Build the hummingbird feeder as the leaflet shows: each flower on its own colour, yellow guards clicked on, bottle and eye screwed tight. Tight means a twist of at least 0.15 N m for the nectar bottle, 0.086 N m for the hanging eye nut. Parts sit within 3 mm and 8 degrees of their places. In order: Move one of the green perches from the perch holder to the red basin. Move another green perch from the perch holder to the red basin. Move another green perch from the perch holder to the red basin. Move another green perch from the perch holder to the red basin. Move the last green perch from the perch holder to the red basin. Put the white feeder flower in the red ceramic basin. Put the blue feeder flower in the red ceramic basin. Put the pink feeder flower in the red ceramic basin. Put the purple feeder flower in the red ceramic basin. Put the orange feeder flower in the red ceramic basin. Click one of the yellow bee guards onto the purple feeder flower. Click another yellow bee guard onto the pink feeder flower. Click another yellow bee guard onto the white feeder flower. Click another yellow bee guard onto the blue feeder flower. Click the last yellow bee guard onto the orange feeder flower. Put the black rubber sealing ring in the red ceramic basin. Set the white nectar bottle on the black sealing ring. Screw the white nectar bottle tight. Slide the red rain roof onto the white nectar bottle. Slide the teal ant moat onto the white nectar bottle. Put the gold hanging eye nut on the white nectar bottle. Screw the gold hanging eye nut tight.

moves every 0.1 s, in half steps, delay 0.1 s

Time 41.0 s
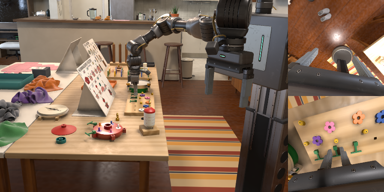C518 R490639681505600500498500400025e534533689 L555561427500600500447500585110e615486422

R499524507
R499530507500502500500
R500530504
R501522502
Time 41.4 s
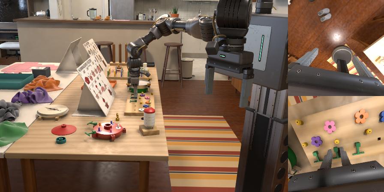C518 R490643682505600500497500400025e532535688 L555561427500600500447500585110e615486422

hold
hold
R499504503498500501475
hold
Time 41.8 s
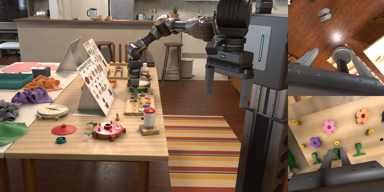C518 R490644681505600500497500400025e532535688 L555561427500600500447500585110e615486422

hold
hold
hold
hold
R499490503
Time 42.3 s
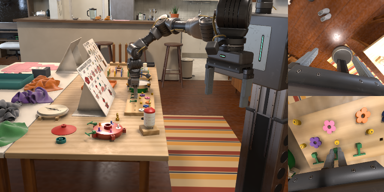C518 R490644681505600500498500400012e532535688 L555561427500600500447500585110e615486422

R498474501
R498454497499498498500
R496444484499494498500
R489448449500482500500
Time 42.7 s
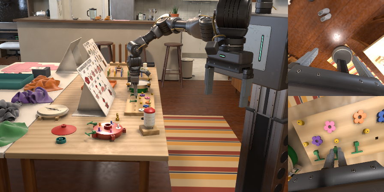C518 R490637681505600500499500400012e536532690 L555561427500600500447500585110e615486422

R486462414500468500500
R479478385500454500500
R478492375500446500500
R479502372498444501500
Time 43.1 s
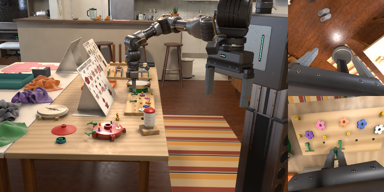C518 R486629662504600501523500403012e530533687 L555561427500600500447500585110e615486422

R479504369498442501500
R480504371498442501500e415512431
R480504371498444501500e414508420
R479502372497444502500e412506409
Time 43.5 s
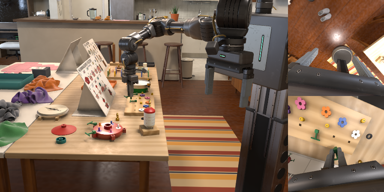C518 R482629635502600502560500420012e516536675 L555561427500600500447500585110e615486422

R481504368497442499500
R479502369498442501500
R480502371498442501500
R480502371497442502500e425492370
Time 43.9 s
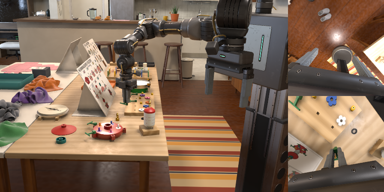C518 R478629608501600502587500451012e502538657 L555561427500600500447500585110e615486422

R481504368497444499500e432486362
R480502371498444501500e443492358
R479502369498442501500e454498356
R481502373497444502500e462498354
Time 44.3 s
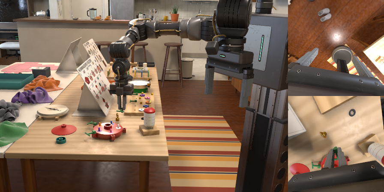C518 R474629581500600501599500490012e491537633 L555561427500600500447500585110e615485422

R481502373497444499500e473498350
R482502375497446499500e484496349
R485508383498454501500e494496350
R487522404498468501500
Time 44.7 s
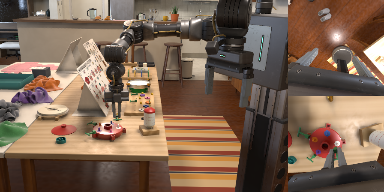C518 R470629555501600500596499528012e488537608 L555561427500600500447500585110e615486422

R489532431498482501500
R495538466498492501500
R498534492
R501524506
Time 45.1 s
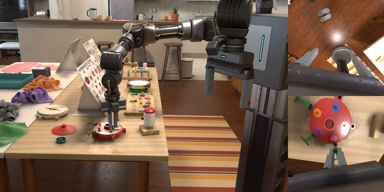C518 R468634542501600500592500539012e489539597 L555561427500600500447500585110e615486422

R501512506
hold
hold
hold
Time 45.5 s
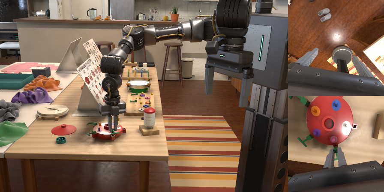C518 R468637542500600499592500539012e489541597 L555561427500600500447500585110e615486422

hold
R500502504
hold
hold
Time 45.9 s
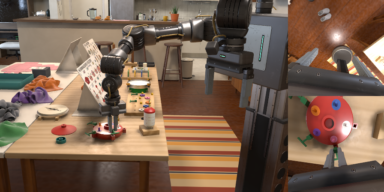C518 R468637542500600499592500539012e489541597 L555561427500600500447500585110e615486422

hold
hold
R502500503
R503498505
hold
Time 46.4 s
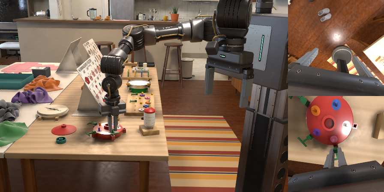C518 R468637542500600499592500539012e489541597 L555561427500600500447500585110e615486422

R502500503
hold
hold
R501508502
R502512503
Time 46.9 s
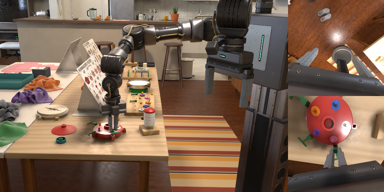C518 R468637542500600499592500539012e489541597 L555561427500600500447500585110e615486422

R502514503
R500510504
R500510504
R500510504
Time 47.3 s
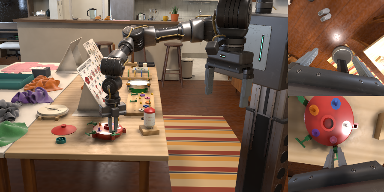C518 R468639542500600499592500539012e489543597 L555561427500600500447500585110e615486422

R501508502
hold
hold
hold
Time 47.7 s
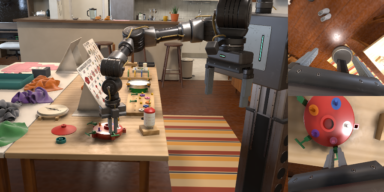C518 R468640542500600500592500539012e489543596 L555561427500600500447500585110e615486422

R503508501
R503512501
R503516501
R503514501500500500514
R503510501500500500508
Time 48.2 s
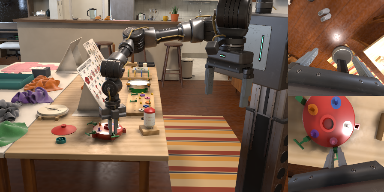C518 R468642542500600500592500539012e489545596 L555561427500600500447500585110e615486422

hold
hold
R500500504
R500486504
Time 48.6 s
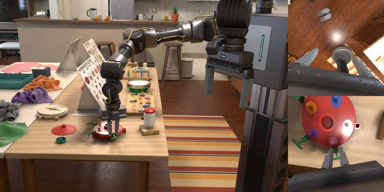C518 R468643542500600500592500539020e489545595 L555561427500600500447500585110e615486422

R501470506500500500505
R504460519500498500500
R507458537499496498500
R511468572497490499500
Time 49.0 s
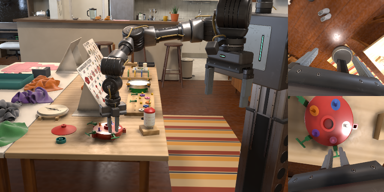C518 R469636544500600500592500540025e488540601 L555561427500600500447500585110e615486422

R513482605499484498500
R516494626500476500500e502478589
R519500632499472498500
R520502633499470498500
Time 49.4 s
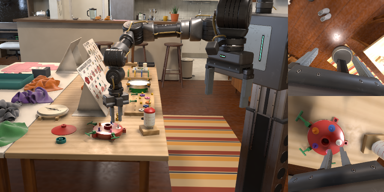C518 R472633565500600499586500552025e489536624 L555561427500600500447500585110e615486422

R519502632499470498500
R519504632499470498500
R518504634499470498500
R517502633499472498500
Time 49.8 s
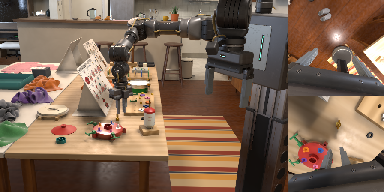C518 R475633591501600499573500569025e497535648 L555561427500600500447500585110e615486422

R518502634499472498500
R519502632500470500500
R519504632500470500500
R518504630499470498500
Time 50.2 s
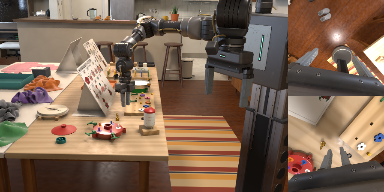C518 R479632618502600498557500582025e510535668 L555561427500600500447500585110e615486422

R518504634499470498500
R518504634499470498500
R519504632499470498500
R520504633500470500500
